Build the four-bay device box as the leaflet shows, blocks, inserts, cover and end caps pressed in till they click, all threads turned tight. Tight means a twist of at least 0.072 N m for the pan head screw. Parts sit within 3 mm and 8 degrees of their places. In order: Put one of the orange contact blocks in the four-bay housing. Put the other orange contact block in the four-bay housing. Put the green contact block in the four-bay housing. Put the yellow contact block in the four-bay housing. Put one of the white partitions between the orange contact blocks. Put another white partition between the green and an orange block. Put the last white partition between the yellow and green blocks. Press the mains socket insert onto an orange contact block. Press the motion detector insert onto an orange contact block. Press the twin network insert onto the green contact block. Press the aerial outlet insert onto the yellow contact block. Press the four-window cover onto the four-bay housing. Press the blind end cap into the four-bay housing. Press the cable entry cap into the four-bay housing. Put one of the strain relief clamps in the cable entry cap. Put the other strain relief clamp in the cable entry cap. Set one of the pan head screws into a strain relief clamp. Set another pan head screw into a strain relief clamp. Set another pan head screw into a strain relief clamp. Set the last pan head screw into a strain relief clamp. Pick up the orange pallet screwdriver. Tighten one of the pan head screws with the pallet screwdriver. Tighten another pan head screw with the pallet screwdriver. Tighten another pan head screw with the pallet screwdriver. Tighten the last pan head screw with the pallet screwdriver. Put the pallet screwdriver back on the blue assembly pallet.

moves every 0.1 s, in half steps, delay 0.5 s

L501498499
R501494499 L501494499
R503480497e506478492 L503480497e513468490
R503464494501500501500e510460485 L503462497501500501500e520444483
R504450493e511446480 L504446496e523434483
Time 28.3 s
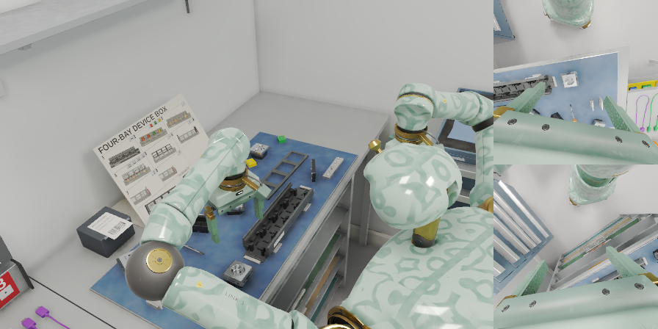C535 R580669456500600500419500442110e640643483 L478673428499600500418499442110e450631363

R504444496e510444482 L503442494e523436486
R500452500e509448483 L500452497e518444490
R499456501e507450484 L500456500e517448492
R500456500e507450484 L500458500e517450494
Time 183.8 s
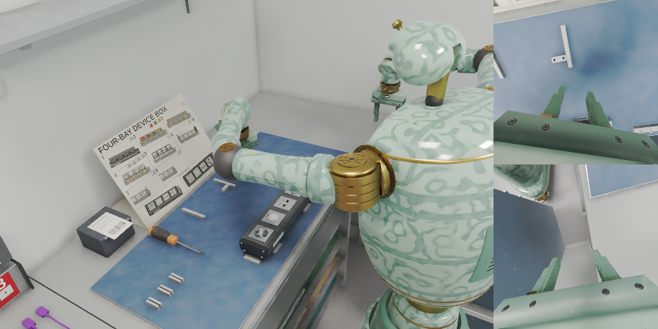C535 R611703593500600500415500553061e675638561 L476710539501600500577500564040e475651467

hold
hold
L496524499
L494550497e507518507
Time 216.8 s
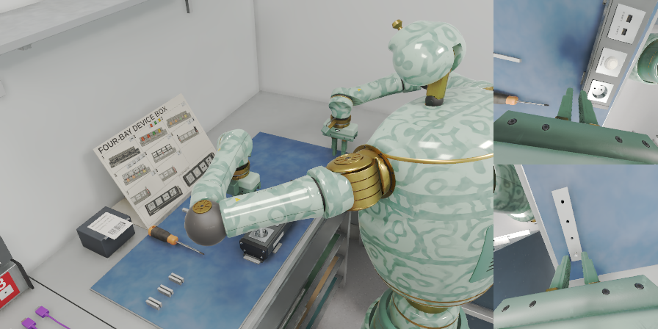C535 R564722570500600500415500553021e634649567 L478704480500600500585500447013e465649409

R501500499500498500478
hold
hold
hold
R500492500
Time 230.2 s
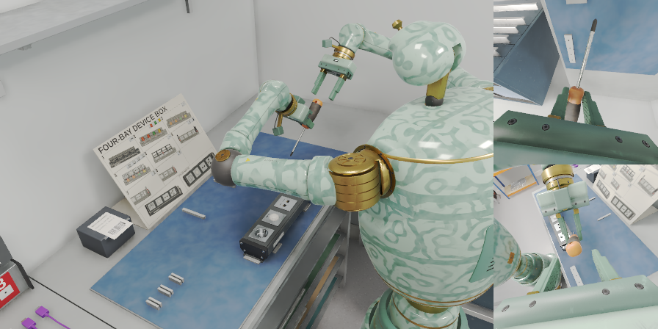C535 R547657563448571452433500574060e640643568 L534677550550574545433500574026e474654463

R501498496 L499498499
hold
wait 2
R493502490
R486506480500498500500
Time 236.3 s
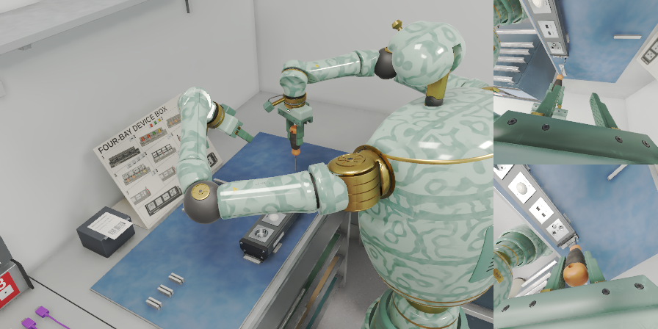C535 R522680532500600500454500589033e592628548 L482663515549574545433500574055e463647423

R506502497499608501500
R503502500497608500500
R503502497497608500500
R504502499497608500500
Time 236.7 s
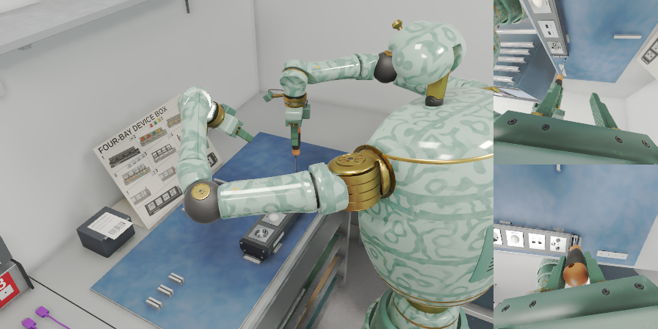C535 R522680532500600500528500596033e592631548 L482663515549574545433500574055e463647423

R503502497497606500500
R503502497497606500500e494528497
R503502497497606500500
R501502496497606500500e499514499
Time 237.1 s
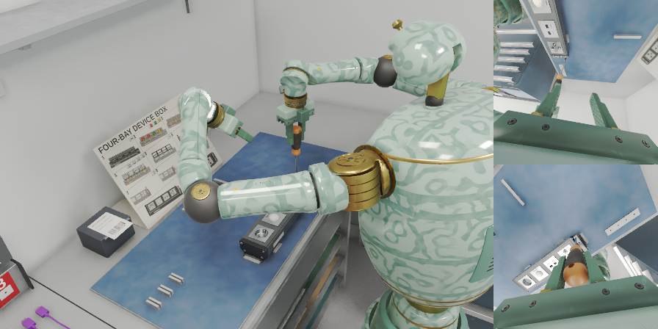C535 R522680532500600501588500548033e592635549 L482663515549574545433500574055e463647423

R501502496497606500500e500500500
R503502494499608501500
R503502494499600501500e499502501
R500502497497564500500
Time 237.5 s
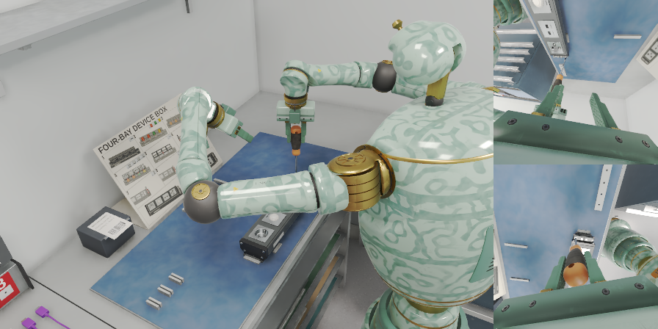C535 R523679532500600501598500483033e592639549 L482663515549574545433500574055e463647423

hold
R501502499497504500500
hold
hold
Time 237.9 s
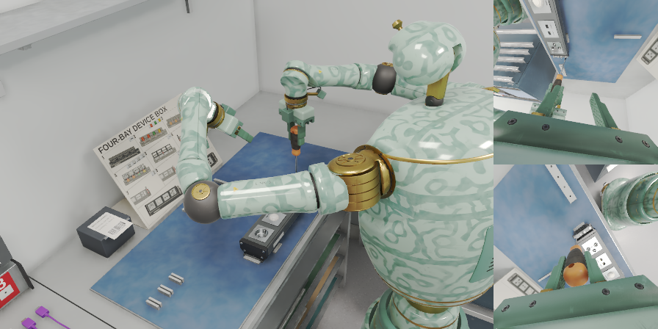C535 R523680532500600501551501414033e591640549 L482663515549574545433500574055e463647423

R500494497
R499490496499490499500
R500488497499452499500
R501494499500412500500
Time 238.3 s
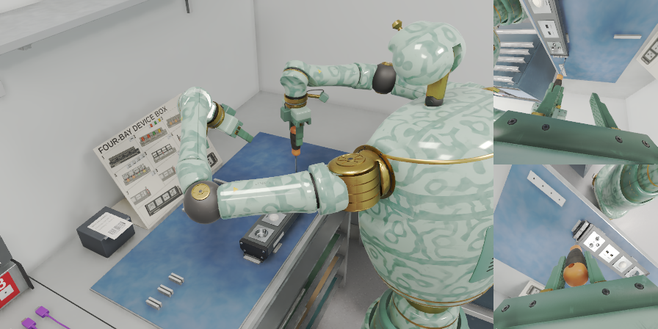C535 R523680532500600501533501406033e591640549 L482663515549574545433500574055e463647423

R501496501500390500500
R501498501500386500500
R500498503500384500500
R500498500500384500500
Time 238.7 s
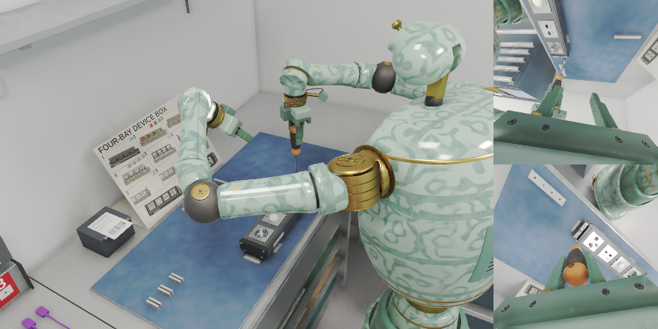C535 R523679531500600500539500408033e591639548 L482664515549574545433500574055e463647423

R500498500500384500500
R500498500500384500500
R500498500500386500500e501488499
R500498500500386500500
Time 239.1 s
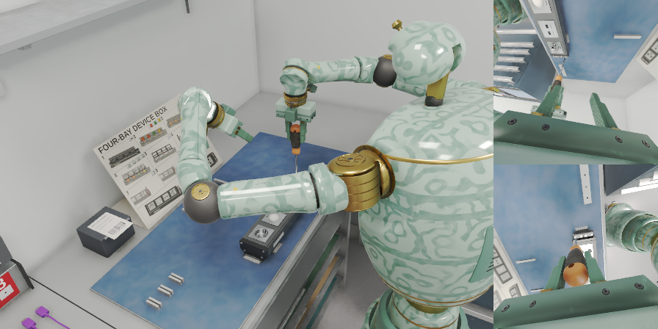C535 R523678532500600500593500462033e592634549 L482663515549574545433500574055e463647423

R500498500500384500500
R500496500500384500500
R500498497500386500500
R500498497500384500500
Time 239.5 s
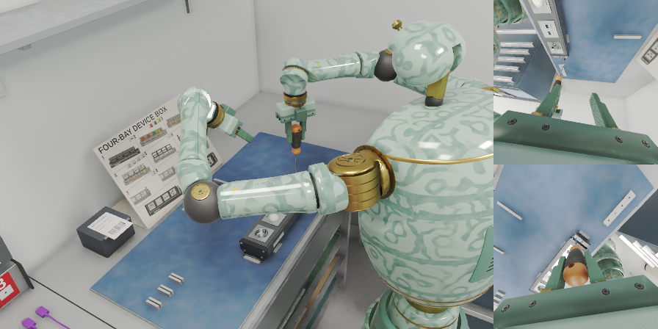C535 R523678532500600500590500543033e592630548 L482663515549574545433500574055e463647423

R501498499500384500500
R500498500500386500500
R501498499500386500500e497492497
R500498497501384499500
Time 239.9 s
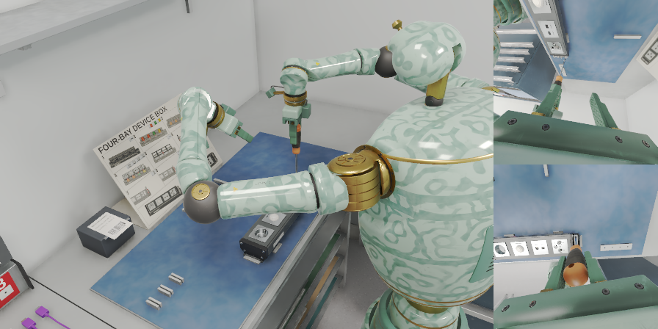C535 R522678532500600500528500596033e593627548 L482663515549574545433500574055e463647423

R501498496501384499500
R501498499500384500500
R503498497500384500500
R503498500500386500500
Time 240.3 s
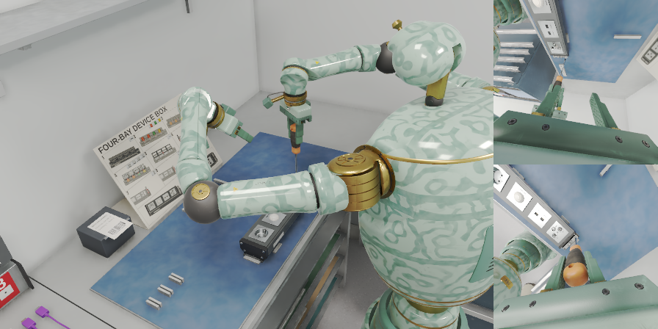C535 R522678532500600500447500585033e593623547 L482663515549574545433500574055e463647423

R501498499501386499500e500494497
R501500499501394499500
R504506499500432500500
R501510499500482500500
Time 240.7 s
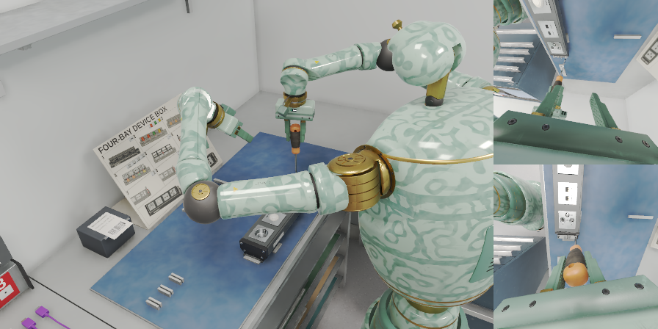C535 R522678531500600500404500528033e593621546 L482663515549574545433500574055e463647423

R500508500500542500500
R497502497500588500500
R500502500499610501500
R499500501499616501500
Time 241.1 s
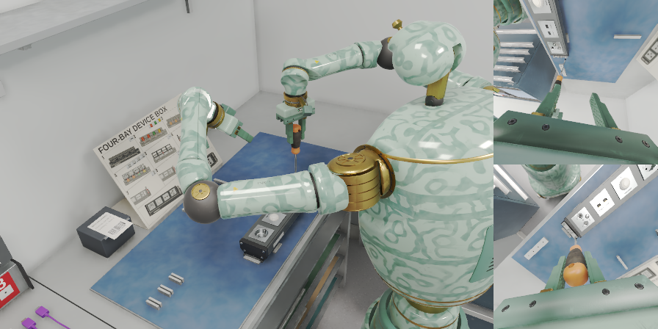C535 R523678531500600500418500443033e593620546 L482663515549574545433500574055e463647423

R500500503499616501500e500516506
R500500500500616500500
R500500500500616500500
R500500500500616500500
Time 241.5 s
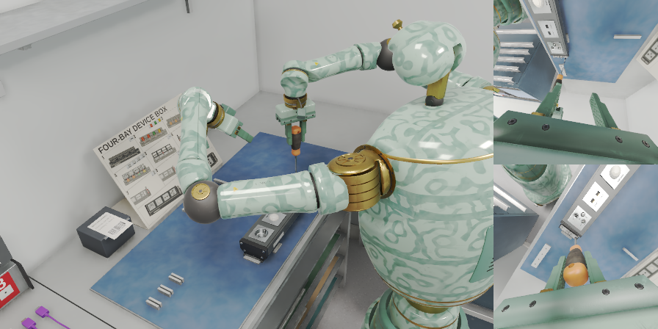C535 R522680531500600500403500477033e593621546 L482663515549574545433500574055e463647423

R500500500500616500500
R501500499500614500500
R501500499500616500500e503520506
R504500501499616501500
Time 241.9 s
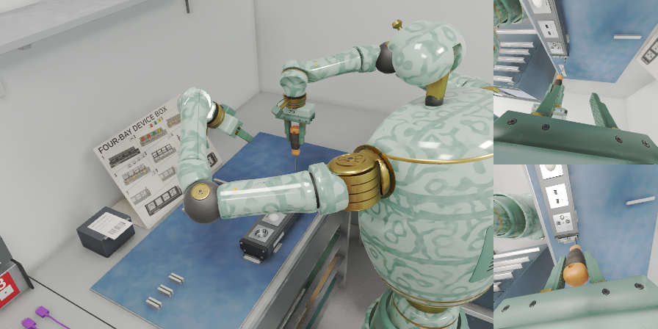C535 R522680532500600500418500557033e593623547 L482663515549574545433500574055e463647423

R506500500499616501500
R504500499499616501500
R501502499499614499500
R500502497499614499500
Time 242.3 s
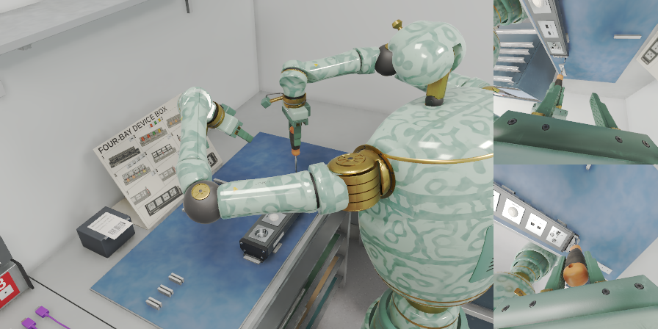C535 R522680532500600500488500599033e592625547 L482663515549574545433500574055e463647423

R504502499497616500500
R504502496499616501500e499528504
R504502496499616501500
R503502497497614500500
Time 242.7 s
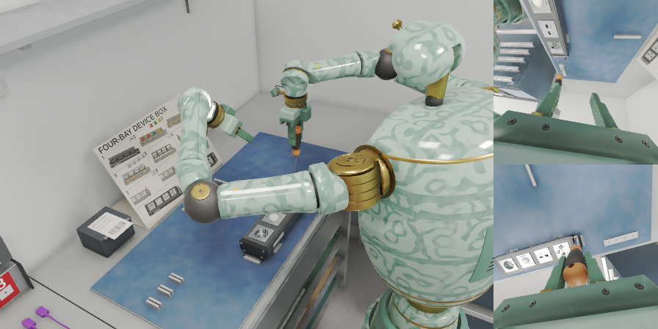C535 R522680532499600501565500576033e593629548 L482663515549574545433500574055e463647423

R500502497497616500500
R500502497497616500500
R503502494499616501500
R501502496499606501500
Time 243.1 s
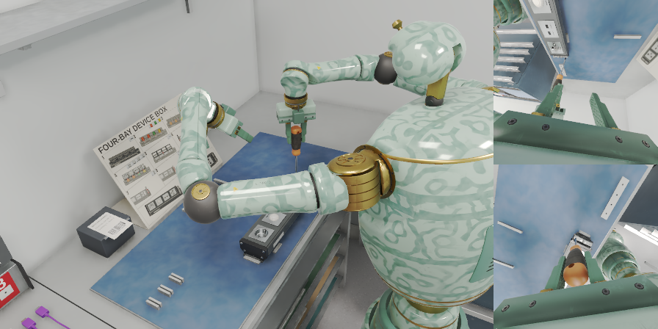C535 R523680532500600501600500502033e592632549 L482663515549574545433500574055e463647423

R500502497497568500500
hold
hold
hold
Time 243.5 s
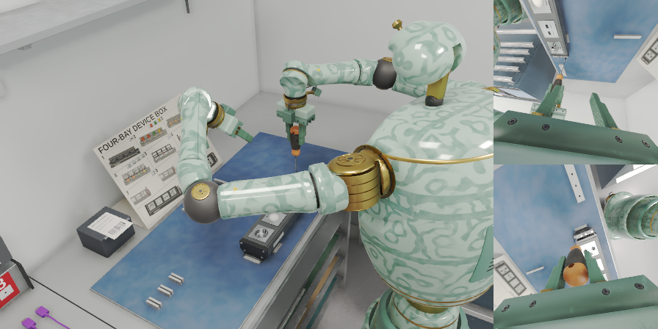C535 R523680532500600501568500426033e592636548 L482663515549574545433500574055e463647423

R500494497
R503488497499492501500
R503488497499454501500
R501494499500410500500
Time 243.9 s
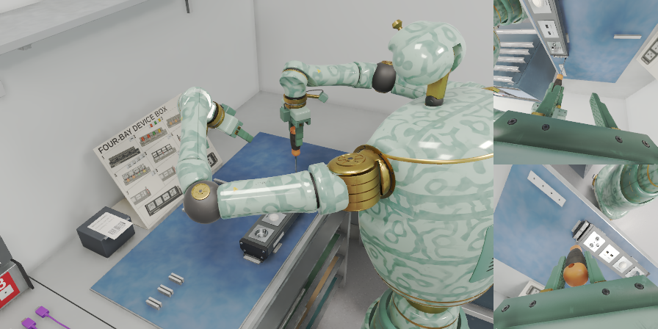C535 R523680532501600501533501406033e591639548 L482663515549574545433500574055e463647423

R503498503500388500500e501484501
R499498504499386499500
R501498501500386500500
R499498501500386500500
R500498500500386500500
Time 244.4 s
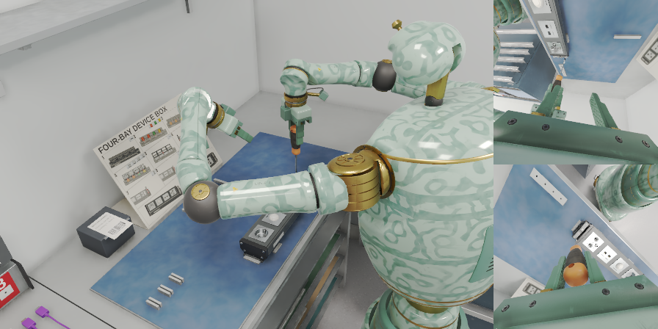C535 R523678531500600500545500411033e592637549 L482663515549574545433500574055e463647423

R500498500500384500500
R500498500500384500500
R500498500500386500500
R499498499500384500500e500490497
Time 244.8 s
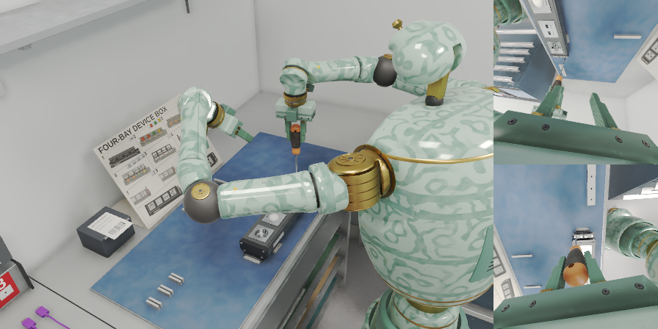C535 R523678532500600500596500472033e592633549 L482663515549574545433500574055e463647423

R499498499500384500500
R499498499500384500500
R500498497500386500500
R500498497500384500500
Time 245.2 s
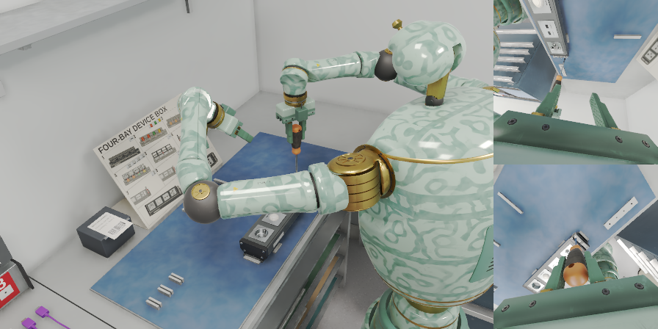C535 R523678532500600500585500553033e593629548 L482663515549574545433500574055e463647423

R501498499500384500500
R501498499500386500500
R501498499500384500500
R503498497500384500500e500496500
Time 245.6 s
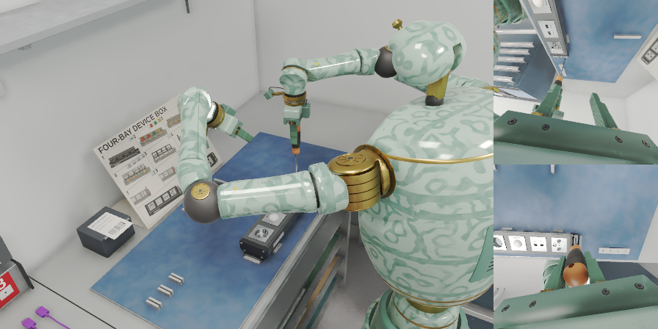C535 R522678532500600500518500598033e592626547 L482663515549574545433500574055e463647423

R501498499500384500500
R503498500500384500500
R500496497501384499500
R501498496501386499500
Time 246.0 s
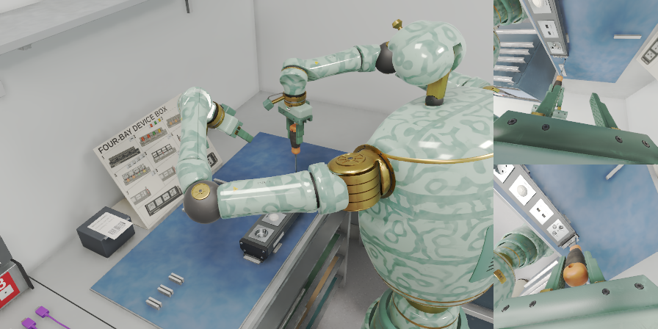C535 R522678532500600500439500579033e593623547 L482663515549574545433500574055e463647423

R503500500500394500500
R503506500500432500500
R503510500500482500500
R501508499500542500500
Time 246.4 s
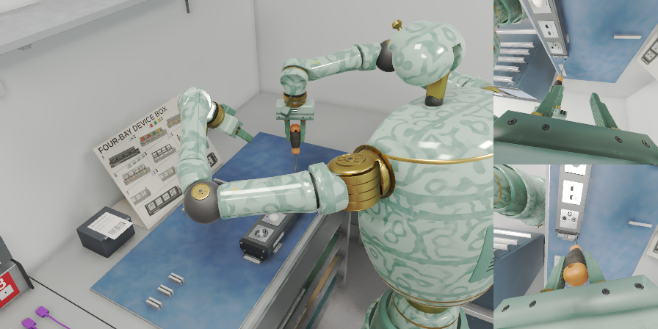C535 R522678531500600500402500517033e593621546 L482664515549574545433500574055e463647423

R499504499500588500500
R500502500499610501500
R499500501499616501500e499514504
R500500503499618501500
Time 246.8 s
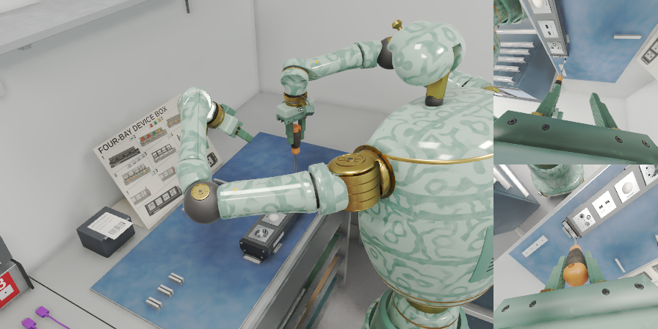C535 R522679531500600500419500441033e593620546 L482663515549574545433500574055e463647423

R500500500500616500500
R501500499501616501500
R500500500500614500500
R500500500500614500500e497518503
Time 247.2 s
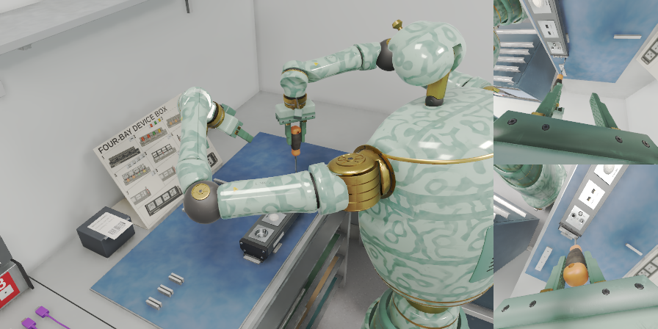C535 R522680531500600500401500487033e593621546 L482663515549574545433500574055e463647423

R501500499500616500500
R501500499500616500500
R504500501499616501500
R506500500499614501500
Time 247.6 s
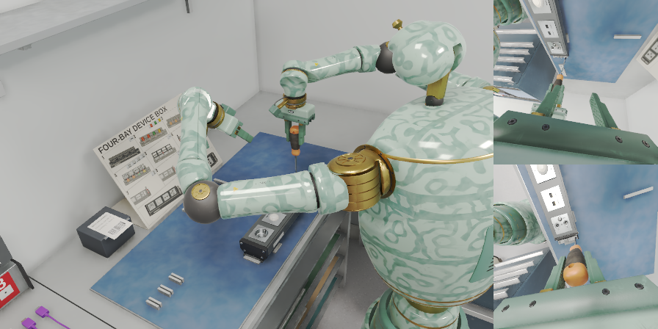C535 R522680531500600500425500566033e593623547 L482663515549574545433500574055e463647423

R504500499499614501500
R501500499499614499500
R500502497499616499500e497522500
R504502499497616500500
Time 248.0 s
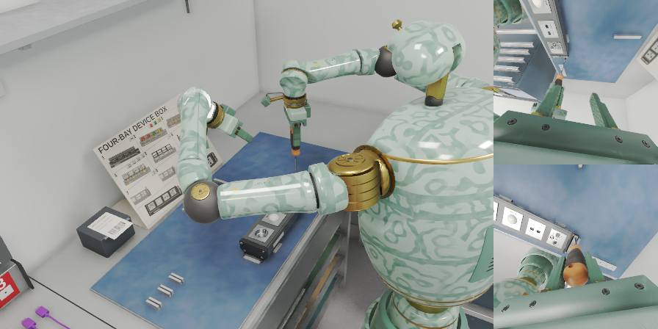C535 R522680532500600500499500600033e592626547 L482663515549574545433500574055e463647423

R504502496499614501500
R501502499497614500500
R503502497497616500500
R503502497497614500500
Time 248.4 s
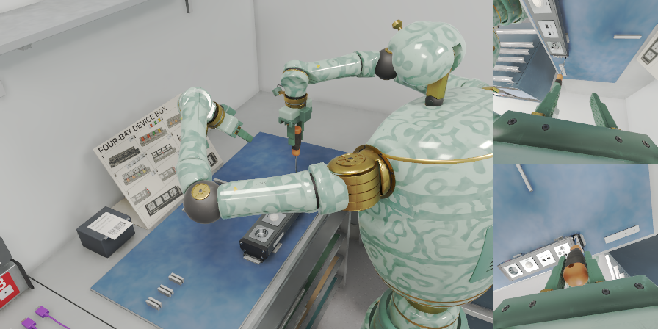C535 R522680532500600500573500568033e593629548 L482663515549574545433500574055e463647423

R503502494499614501500e497530500
R503502494499616501500
R500502497497608500500
R500502497497568500500
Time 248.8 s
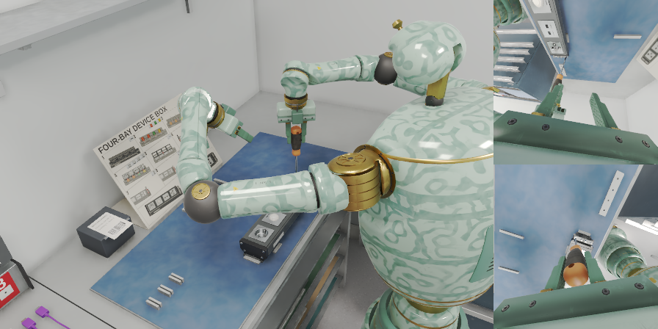C535 R523680532500600501600500491033e592633549 L482663515549574545433500574055e463647423

hold
R501502499497504500500
R501500499497500500500
hold
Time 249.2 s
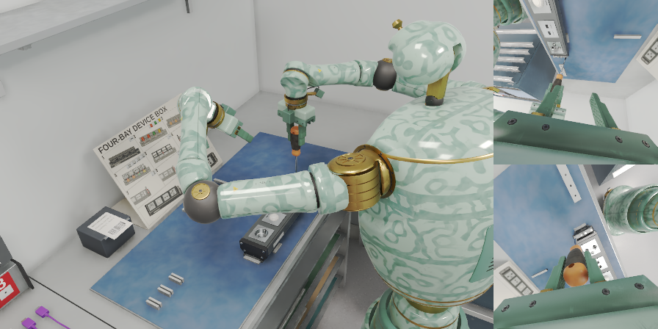C535 R523680532500600501568501427033e592638549 L482663515549574545433500574055e463647423

hold
R500494497
R501488499497490500500
R501488499497452500500
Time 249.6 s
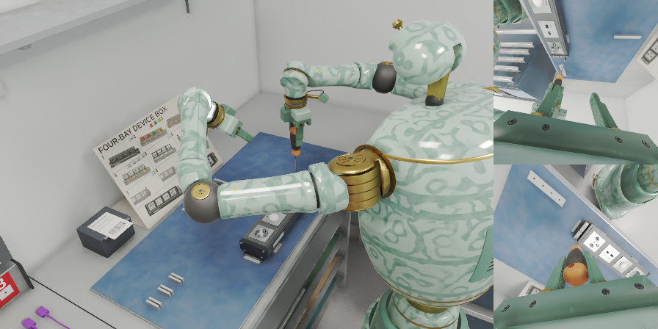C535 R523680532500600501533501406033e591639548 L482663515549574545433500574055e463647423

R500494500500412500500
R499498499501390499500
R500498503500386500500
R501498501500384500500
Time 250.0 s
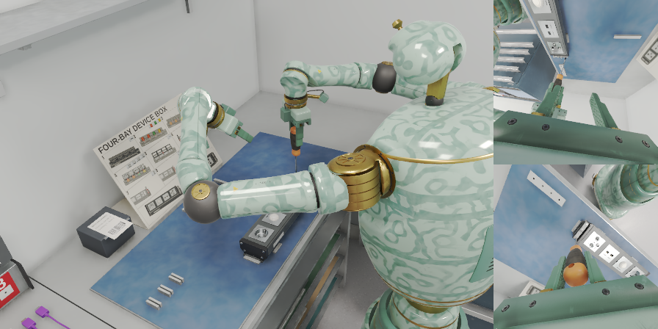C535 R523680532500600501533501406033e591639548 L482663515549574545433500574055e463647423

R501498501500386500500e504486501
R500498500500386500500
R499498499500386500500
R499498501500384500500
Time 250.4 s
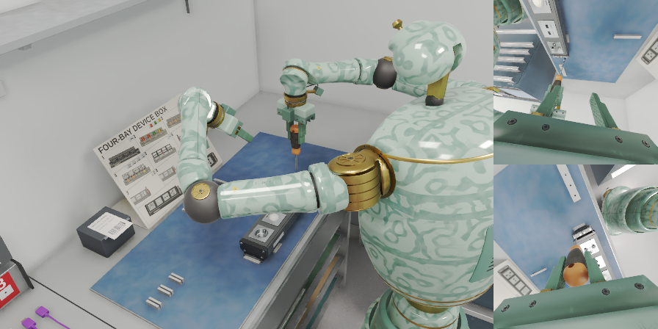C535 R523678531501600500576500435033e592635548 L482663515549574545433500574055e463647423

R500498500500384500500
R500498500500384500500
R499498499500386500500
R500498497500386500500
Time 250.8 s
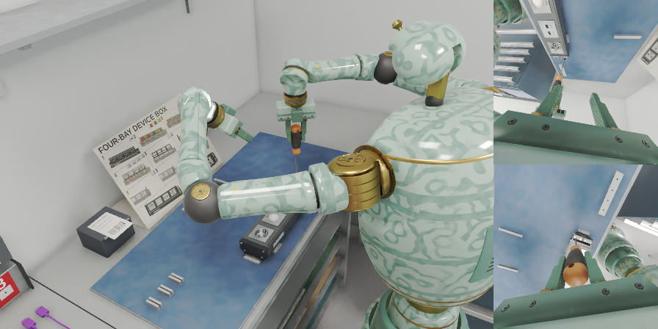C535 R523679532500600500599500514033e592631548 L482664515549574545433500574055e463647423

R500498497500384500500e501494499
R501498499500384500500
R501498499500384500500
R501498499500384500500
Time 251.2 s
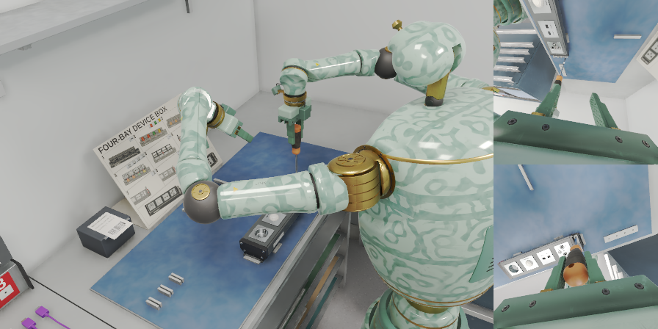C535 R522679532500600500556500583033e592627548 L482663515549574545433500574055e463647423

R501498499500386500500
R503498500500386500500
R503498500500386500500
R501498496501384499500
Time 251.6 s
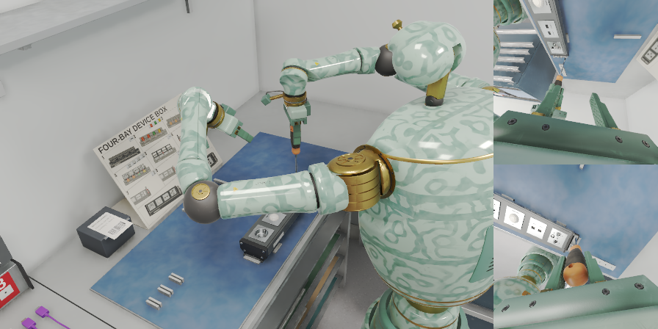C535 R522678532500600500476500597033e592625547 L482663515549574545433500574055e463647423

R500498497501384499500
R500498497501386499500
R503498500500392500500
R503506500500432500500
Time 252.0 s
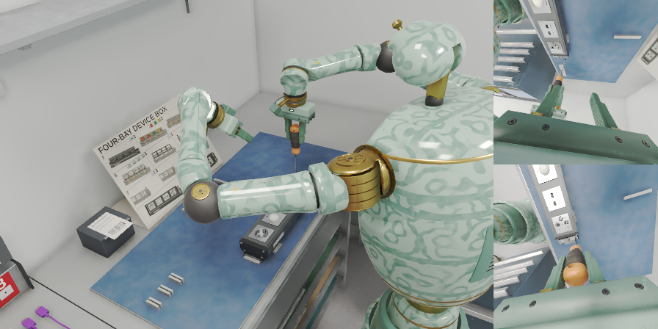C535 R522679531500600500412500548033e593622547 L482663515549574545433500574055e463647423

R503512500500482500500e500514506
R501510499500542500500
R497502500500588500500
R499502501499610501500
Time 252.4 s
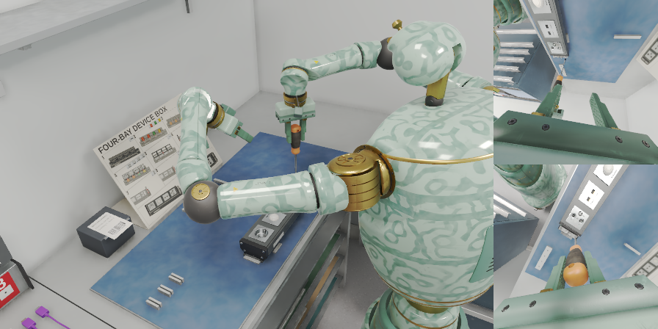C535 R522678531500600500406500466033e593620546 L482663515549574545433500574055e463647423

R499500501499616501500
R503500500500616503500
R500500497501614501500
R500500500500616500500
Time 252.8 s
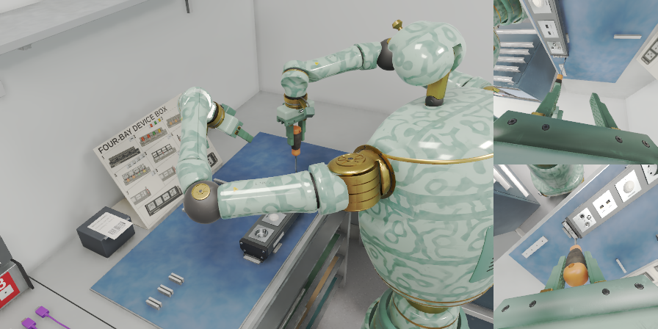C535 R523680531500600500417500444033e593621546 L482663515549574545433500574055e463647423

R500500500500616500500e497518503
R501500501499616501500
R503500500499614501500
R503500500499614501500
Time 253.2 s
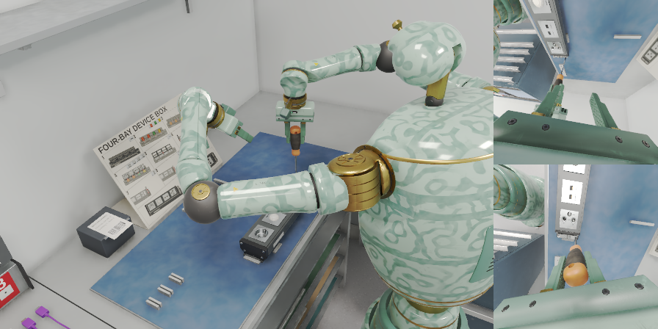C535 R522680531500600500404500529033e593622547 L482663515549574545433500574055e463647423

R501500499500616500500
R500500500499616499500
R503500500497614500500
R504500499499614501500
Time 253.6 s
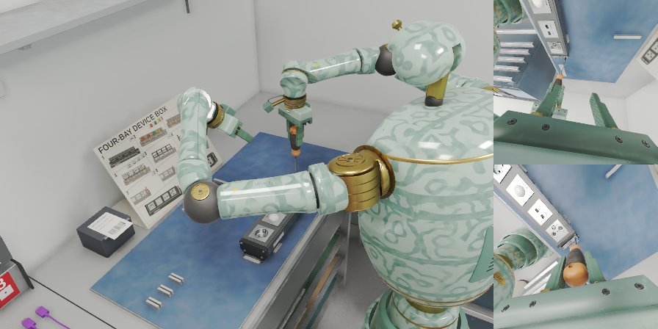C535 R522680532500600500458500591033e593625547 L482663515549574545433500574055e463647423

R506500497499616501500
R504502499497616500500e499526504
R503502497497616500500
R503502497497614500500
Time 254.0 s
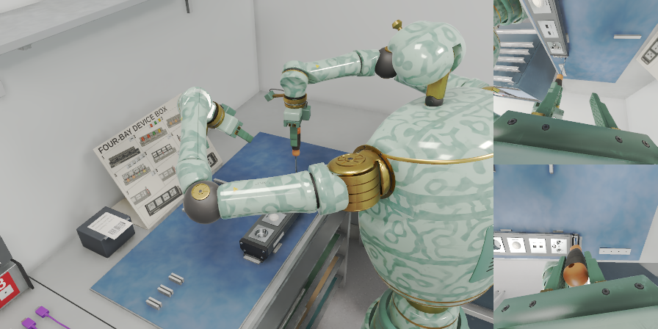C535 R522680532500600501539499592033e592628548 L482663515549574545433500574055e463647423

R503502497497614500500
R501502496497616500500
R501502496497614500500
R501502496497616500500
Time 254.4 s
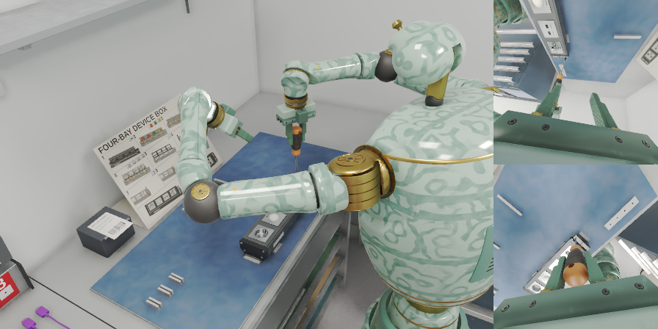C535 R523680532499600501595500532033e593631549 L482663515549574545433500574055e463647423

R500502497497608500500e494530497
R500502497497570500500
hold
R503500497499504501500
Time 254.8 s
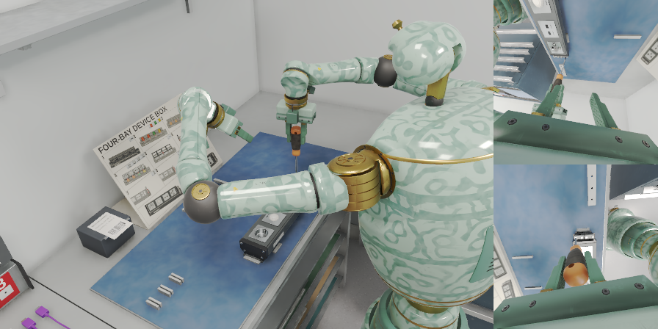C535 R523680532500600501588501452033e592635549 L482663515549574545433500574055e463647423

hold
hold
R500494497
R500488497499492499500
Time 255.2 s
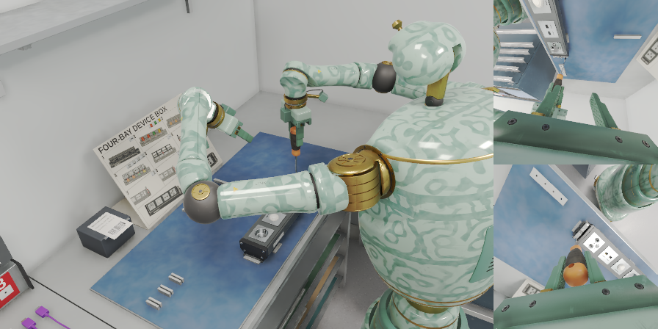C535 R523680532500600501538500407033e591639549 L482663515549574545433500574055e463647423

R500488497499452499500
R500494500500410500500
R501498501500390500500
R500498503500388500500
